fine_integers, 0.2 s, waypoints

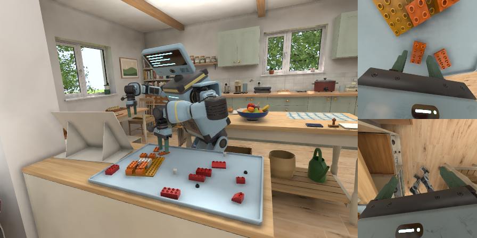R 408 -321 144, -1 0 -100, -57 -82 1, 110. L 380 299 35, 1 0 -100, 23 -97 0, 50. Base. Camera 712 1222 407, -42 -89 -21, -90 44 -5
40787,-32074,14378,29899,-9442,-138,11000,37961,29937,3496,-31193,-3573,-99,4992,0,0,0

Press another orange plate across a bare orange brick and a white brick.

40804,-32092,14352,29899,-9442,-139,11000,38065,29851,2196,-31279,-3583,-90,4192,-6,-1,2
